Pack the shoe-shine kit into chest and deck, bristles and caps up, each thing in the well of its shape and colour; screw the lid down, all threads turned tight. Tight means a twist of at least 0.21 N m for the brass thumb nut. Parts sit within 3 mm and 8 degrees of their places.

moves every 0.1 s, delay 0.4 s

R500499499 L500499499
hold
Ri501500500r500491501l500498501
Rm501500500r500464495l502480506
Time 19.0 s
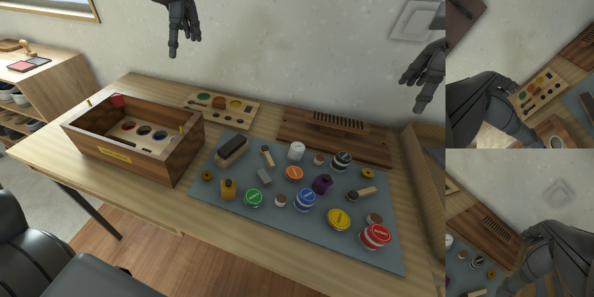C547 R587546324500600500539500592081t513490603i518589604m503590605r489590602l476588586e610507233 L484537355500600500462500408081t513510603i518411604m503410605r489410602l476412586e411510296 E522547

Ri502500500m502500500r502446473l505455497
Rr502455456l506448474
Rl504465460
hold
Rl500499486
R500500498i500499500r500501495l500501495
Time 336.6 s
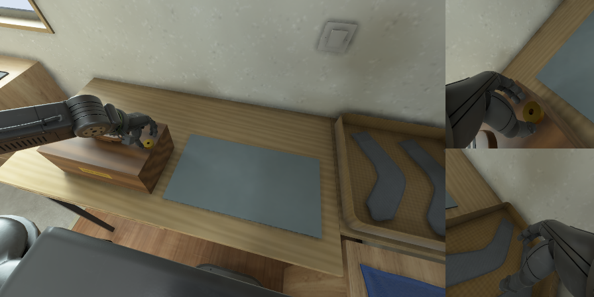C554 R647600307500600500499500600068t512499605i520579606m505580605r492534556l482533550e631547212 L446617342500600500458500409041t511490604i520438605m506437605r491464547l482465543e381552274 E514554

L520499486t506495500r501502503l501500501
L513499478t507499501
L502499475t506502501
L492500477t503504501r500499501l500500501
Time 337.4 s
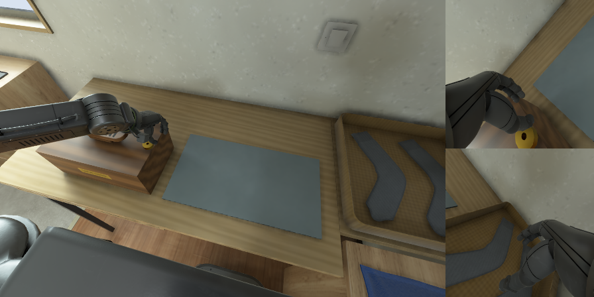C554 R646600306500600500499500600068t512499605i520579606m505580605r492534556l482533550e631547211 L454616341499600500458500409031t516479604i520435605m506435605r492467554l482467548e383555278 E514554

L485501518t492503500
L494500523t491499500
L505500523t492495500
L514499520t495492499
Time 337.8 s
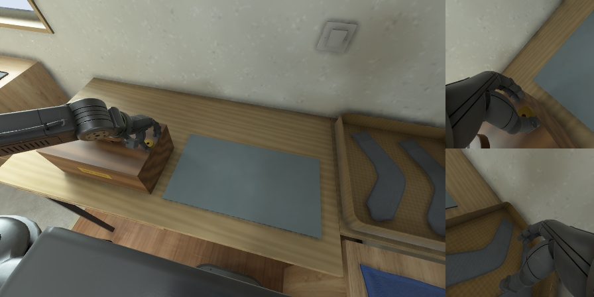C554 R646600306500600500499500600068t512499605i520579606m505580605r492534556l482533550e631547212 L448617338500600500458500409041t520488605i520435605m506435605r492466555l482467549e380552273 E514554

L521499510t499491499
L524499498t502493499
L520499486t504495500
L513499478t505498501
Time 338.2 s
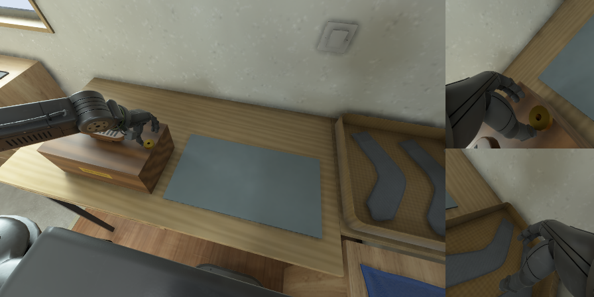C554 R647600306500600500499500600068t512499605i520579606m505580605r492534556l482533550e631547212 L448617345500600500458500409043t508491604i520435605m506435605r492466555l482467550e383554277 E514554

L502500475t507502501
L492500476t507506502
L484501482t505511502
L477501489t501514502
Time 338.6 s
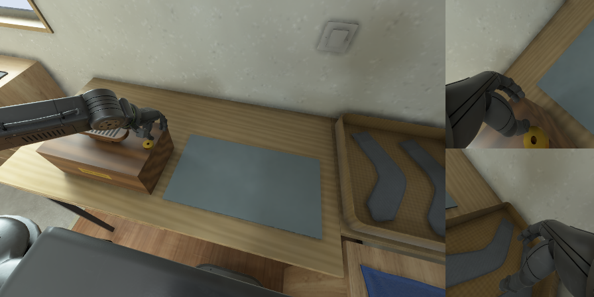C555 R646600306500600500499500600068t512499605i520579606m505580605r492534556l482533550e631547211 L454617343499600500458500409031t508479603i520435605m506435605r492466555l482467550e384555279 E514554

L475501500t497514501
L477501510t494511500
L485500519t493506500
L495500523t494501500
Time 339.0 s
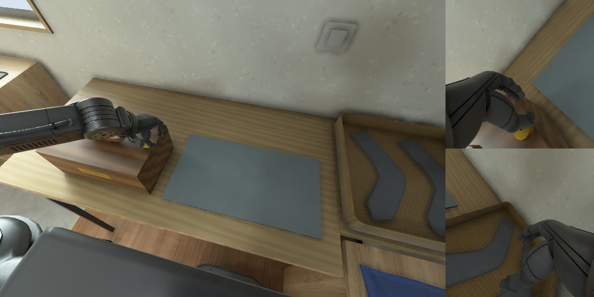C554 R646600306499600500499500600068t512499605i520579606m505580605r492534556l482533550e630547211 L451617338500600501458500409031t518479604i520435605m506435605r492466555l482467550e381554276 E514554

L506499522t495498500
L515499517t497496500e509506522
L521499507t500493500
L524499497t503493500
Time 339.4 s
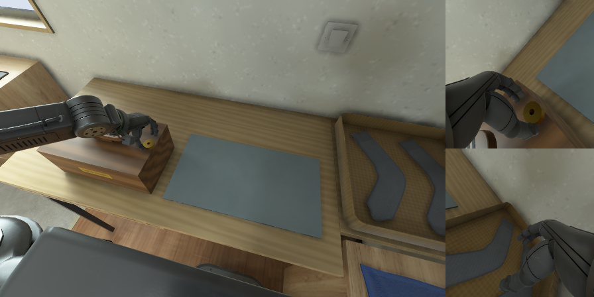C554 R647600306500600500499500600068t512499605i520579606m505580605r492534556l482533550e631547212 L446617341500600500458500409046t514494605i520435605m506435605r492466555l482467550e381552273 E514554

L520499486t506493500
L514499478t510495501
L504500474t511501501
L493500474t510505501
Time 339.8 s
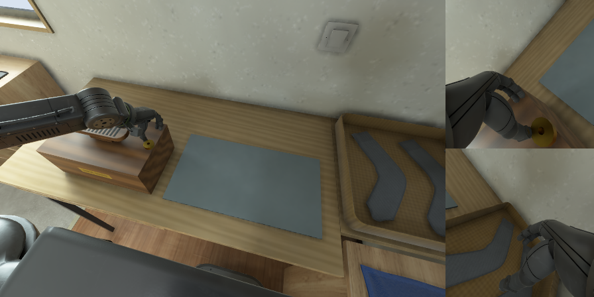C554 R647600306500600500499500600068t512499605i520579606m505580605r492534556l482533550e631547211 L451617346500600500458500409041t503489604i520435605m506435605r492466555l482467550e384554279 E514554

L484501480t507509501
L478501488t503512501
L480501495t498511501
Lt496510501
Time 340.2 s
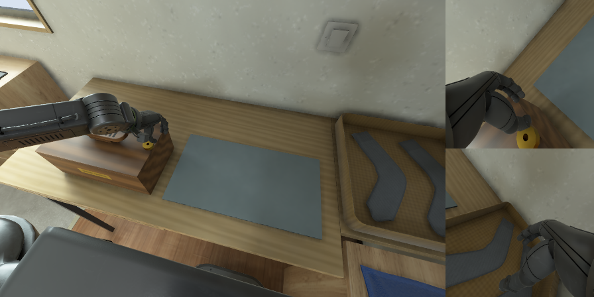C555 R646600306500600500499500600068t512499605i520579606m505580605r492534556l482533550e630547210 L454617341499600500458500409029t513477603i520435605m506435605r492466555l482467550e383554278 E514554

Lt495506501
Lt495500500
Lt496496500
hold
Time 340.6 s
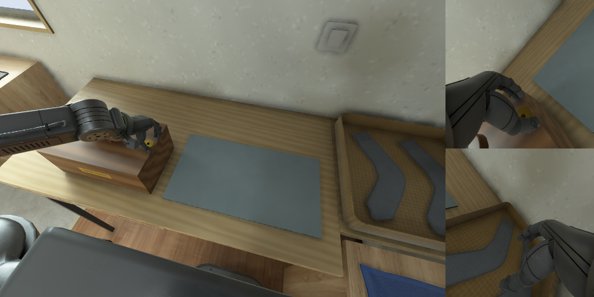C554 R646600306500600500499500600068t512499605i520579606m505580605r492534556l482533550e631547212 L448617338500600500458500409042t518489604i520435605m506435605r492466555l482467550e381552273 E514554

Lt498495499
hold
Lt498495499
L500500500t499495500
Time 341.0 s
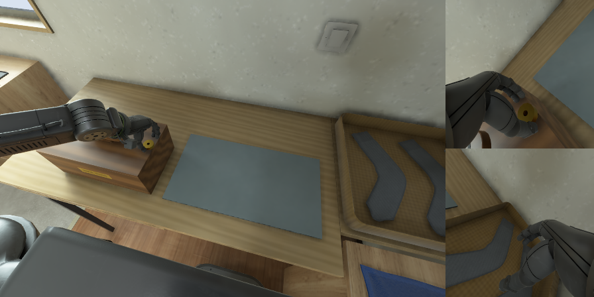C554 R646600306500600500499500600068t512499605i520579606m505580605r492534556l482533550e631547211 L448617338500600500458500409043t514490605i520435605m506435605r492466555l482467550e380552272 E514554

Lt499494500
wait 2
L495500505t500493500
L491500511
L492500518
L498499522500500499500t500492499
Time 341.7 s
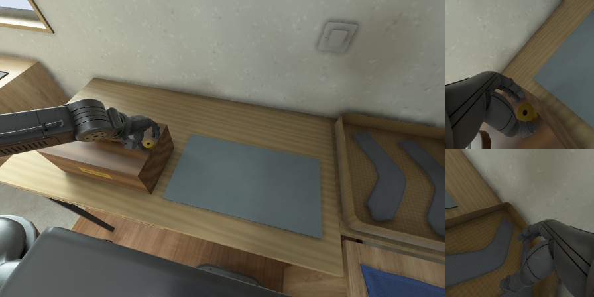C554 R646600306500600500499500600068t512499605i520579606m505580605r492534556l482533550e631547212 L448617338500600500458500409041t512489604i520435605m506435605r492466555l482467550e381552273 E514554

L507499522
L516499519t502491499
L522499509t504492499
L525499497t505495500
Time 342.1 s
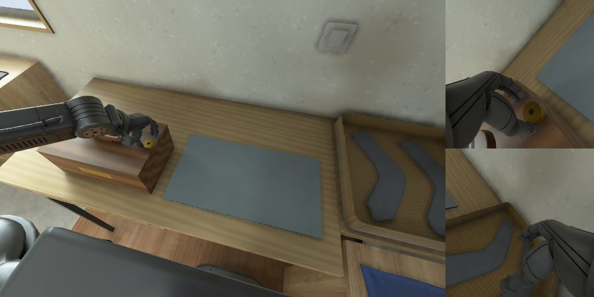C554 R646600307500600500499500600068t512499605i520579606m505580605r492534556l482533550e631547212 L446617341500600500458500409041t511489605i520435605m506435605r492466555l482467550e381552273 E514554

L519499486t502503500
L511499478t500506501
L500500476
L491500477t499505500
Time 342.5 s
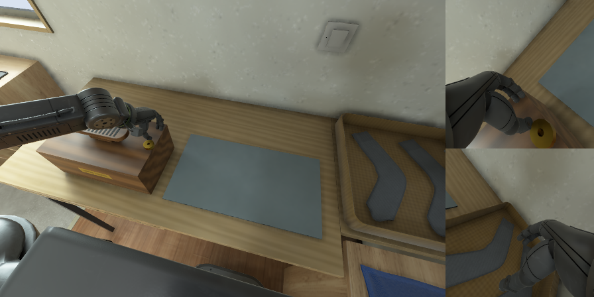C554 R646600306500600500499500600068t512499605i520579606m505580605r492534556l482533550e631547211 L451617346500600500458500409032t513480604i520435605m506435605r492466555l482467550e384555279 E514554

L483501483t498508501
L477501490t497510501
L476501501t495510501
L478500511t493507500
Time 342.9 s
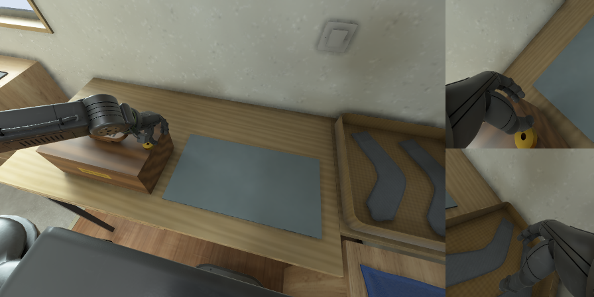C554 R646600306500600500499500600068t512499605i520579606m505580605r492534556l482533550e631547211 L454617340500600500458500409032t515480604i520435605m506435605r492466555l482467550e382554277 E514554

L485500519t493502499
L495500522t496499499
L507500521t498497499
L515499517t501495500
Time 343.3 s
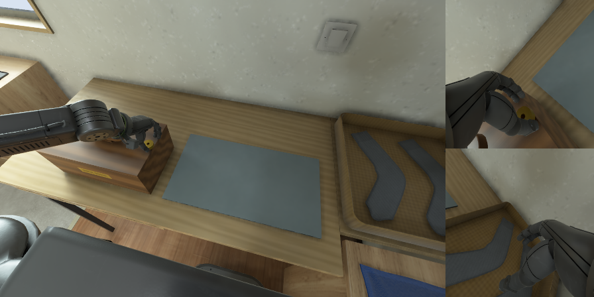C554 R646600306500600501499499600068t512499605i520579606m505580605r492534556l482533550e631547212 L448617339500600500458500409043t513491605i520435605m506435605r492466555l482467550e380552273 E514554

L521499507t503494500
L523499497t506494501
L520499486t508495501
L514500478t510498501
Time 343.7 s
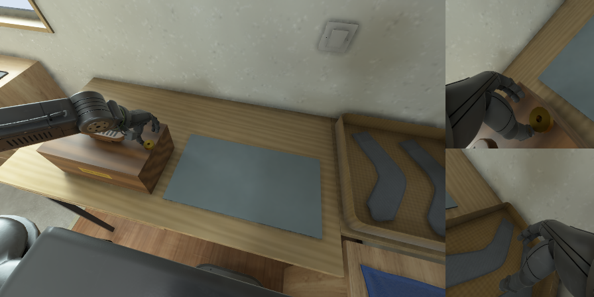C554 R646600306500600500499500600068t512499605i520579606m505580605r492534556l482533550e631547211 L447617345500600500458500409043t508491604i520435605m506435605r492466555l482467550e382553275 E514554

L503500474t510502501
L493500475t507505501
L483500481t504507501
L478500490t499506500
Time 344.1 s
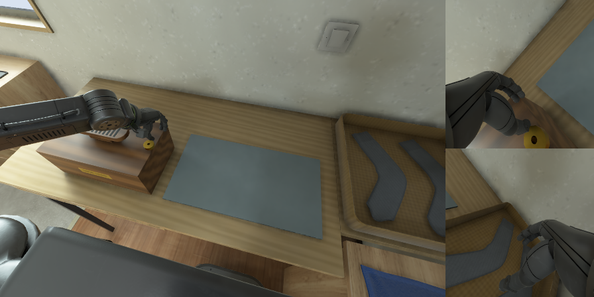C555 R646600306500600500499500600068t512499605i520579606m505580605r492534556l482533550e631547210 L454617343500600500458500409032t511480604i520435605m506435605r492466555l482467550e384555279 E514554

L477501502t496504500
L481501511t494502500
L487500518t493500500
L495500522t492497499
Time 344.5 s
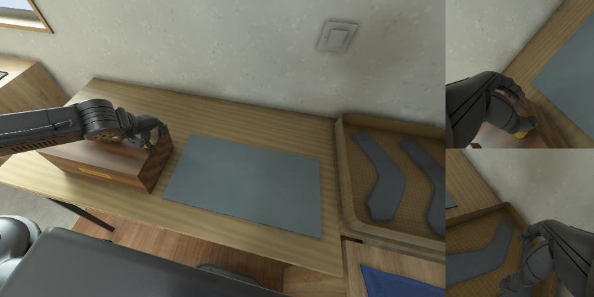C554 R646600306500600500499500600068t512499605i520579606m505580605r492534556l482533550e631547211 L451617338500600500458500409038t519486605i520435605m506435605r492466555l482467550e381553274 E514554

L505500523t493494499
L515499519t496491499
L522499510t500490500
L525499498t503492500
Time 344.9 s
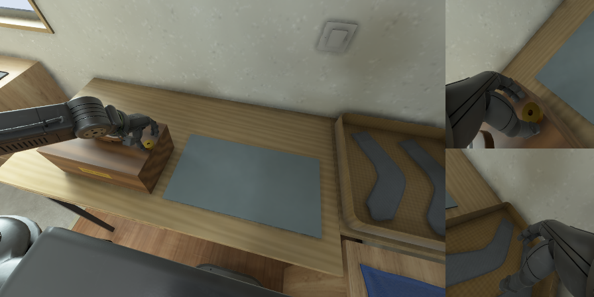C554 R646600307500600500499500600068t512499605i520579606m505580605r492534556l482533550e631547212 L446618341500600500458500409046t515493605i520435605m506435605r492466555l482467550e381552273 E514554

L520499486
L513499478t505499500
L502499475t506503501
L492500477t504505501
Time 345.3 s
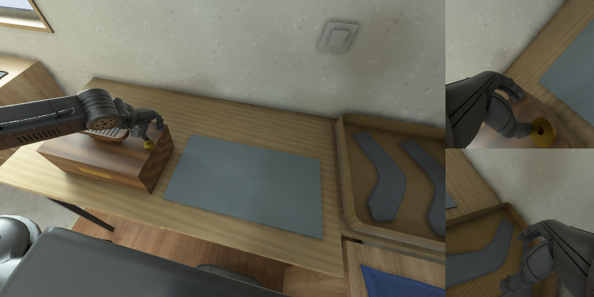C555 R646600306500600500499500600068t512499605i520579606m505580605r492534556l482533550e631547211 L451618346500600500458500409036t508484604i520435605m506435605r492466555l482467550e384555279 E514554

L483501483t502508502
L478501489t500510502
L481501495t497511501
L487500498t494510500
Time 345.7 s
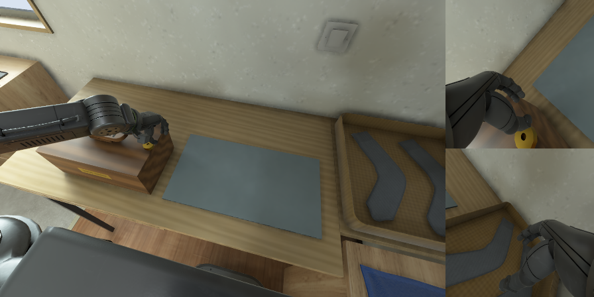C554 R646600306500600500499500600068t512499605i520579606m505580605r492534556l482533550e631547211 L454617341500600500458500409030t514478603i520435605m506435605r492466555l482467550e383555278 E514554

Lt493506500
L497500500t495501500
Lt499497500
hold
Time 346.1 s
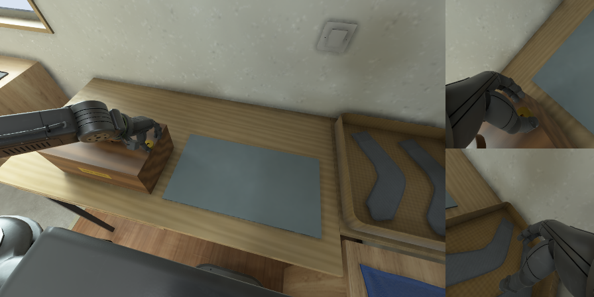C554 R646600306500600500499500600068t512499605i520579606m505580605r492534556l482533550e631547212 L449618338500600500458500409040t518487605i520435605m506435605r492466555l482467550e380553274 E514554

hold
Lt501497499
L497499503t501497499
L492499508
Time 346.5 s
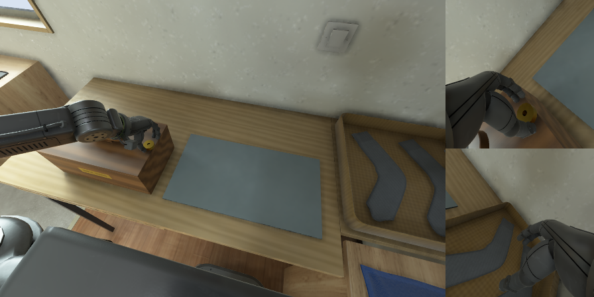C554 R646600306500600500499500600068t512499605i520579606m505580605r492534556l482533550e631547211 L448618337500600500458500409041t512489605i520435605m506435605r492466555l482467550e380552272 E514554

L491499515t500497500
L494499520t499495500
L501499522t498493500
L511500521t498491500
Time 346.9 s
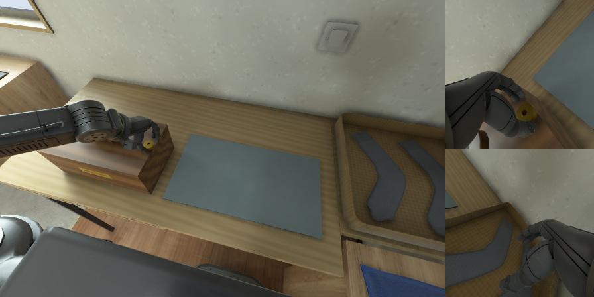C554 R646600306500600500499500600068t512499605i520579606m505580605r492534556l482533550e631547211 L448618338500600500458500409041t514489604i520435605m506435605r492466555l482467550e381552272 E514554

L519499515t501489500e509505522
L525499504e510505520
L524498492t506492500
L518499481
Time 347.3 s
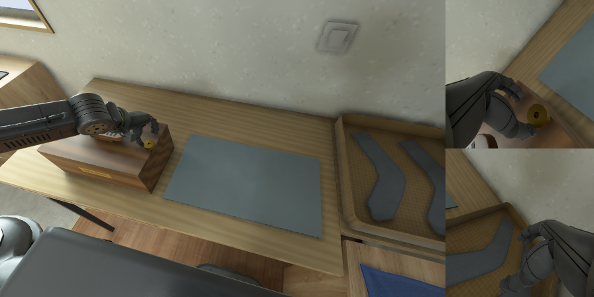C554 R647600307500600500499500600068t512499605i520579606m505580605r492534556l482533550e631547212 L446618344500600500458500409044t510492604i520435605m506435605r492466555l482467550e382553275 E514554

L507499476t502503500
L496500476t500505500
L487500481t499506500
L480500487t498509501
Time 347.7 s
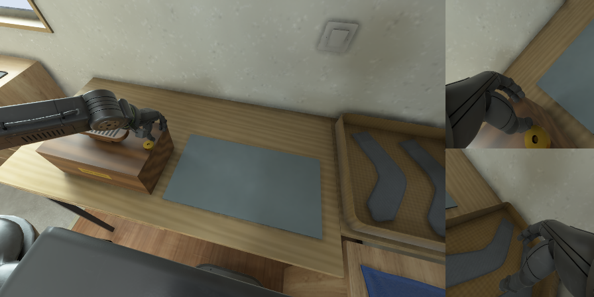C554 R646600306500600500499500600068t512499605i520579606m505580605r492534556l482533550e631547211 L453617344500600500458500409032t513480604i520435605m506435605r492466555l482467550e384555279 E514554

L479500492t496510501
Lt494510500
L489501499t493506500
Lt495502499
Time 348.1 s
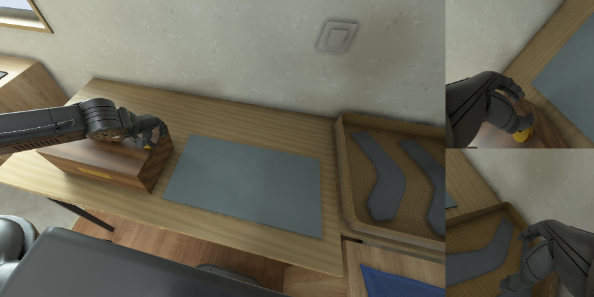C554 R646600306500600500499500600068t512499605i520579606m505580605r492534556l482533550e631547211 L452617338500600500458500409033t517481604i520435605m506435605r492466555l482467550e381553275 E514554

Lt500498500
Lt501496500
L500499499
Lt501497500
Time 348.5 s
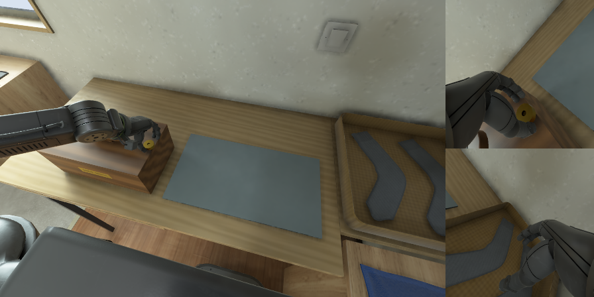C554 R647600306500600500499500600068t512499605i520579606m505580605r492534556l482533550e631547211 L448618337500600500458500409043t511490604i520435605m506435605r492466555l482467550e381552272 E514554

Lt502497500
Lt501499500i500502500m499502500
L498500496t501492499i500503500m499503500
L497500493t501482497i499508499m499507499r499500498l500500498
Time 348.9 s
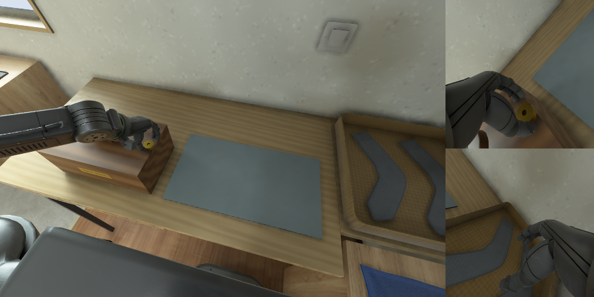C554 R646600306500600500499500600068t512499605i520579606m505580605r492534556l482533550e631547211 L448618337500600500458500409040t512488604i520435605m506435605r492466555l482467550e380552272 E514554

L497501493t502473494i499511498m500510497l501500498
Lt503470491i499513497m500512496r500500497
Lt503474491l501499498
Lt503472489i499515496m500514496r500500498l501500498
Lt503472489i498516496r500500498l500500498
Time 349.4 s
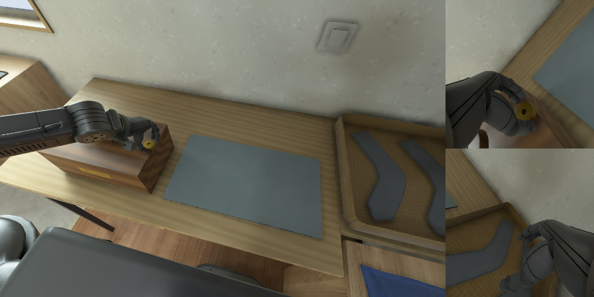C554 R646600306500600500499500600068t512499605i520579606m505580605r492534556l482533550e631547211 L448618337500600500458500409033t512485604i520439605m505438605r492466555l482467550e380552272 E514554

Li498515496r500500498l500500498
Lt503471488m499513495r500500498l500500498
Lr500500498
hold
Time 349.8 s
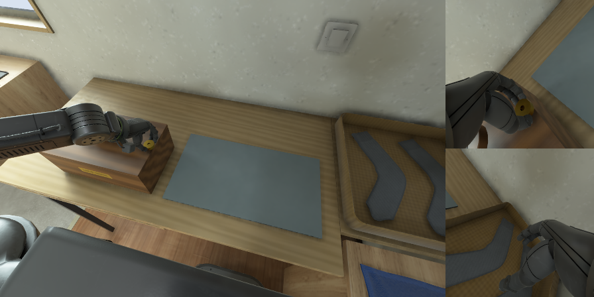C554 R646600307500600500499500600068t512499605i520579606m505580605r492534556l482533550e631547212 L447618336500600500458500409023t513478604i520443604m506443604r492466552l483467547e380552271 E514554

Lr500499498l500499498
hold
L500500499500501500500
L500500499500508500500
L500500499500516500500r499499500l500499500
L500500500500522500500
L499500500500525500500
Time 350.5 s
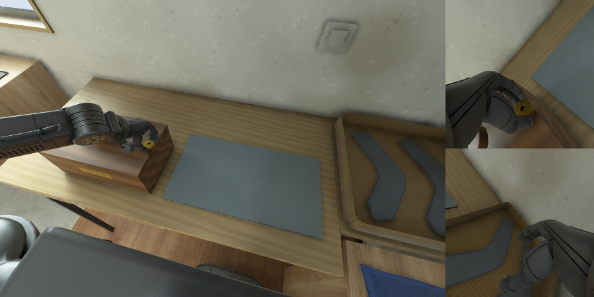C554 R646600306500600500499500600068t512499605i520579606m505580605r492534556l482533550e631547212 L447618336500600500458500409023t513479604i520444605m505443604r492466548l482466543e380551271 E514554

L499500500500526500500
L499500500500526500500r500499499
L500500499500527500500
L500500499501527500500
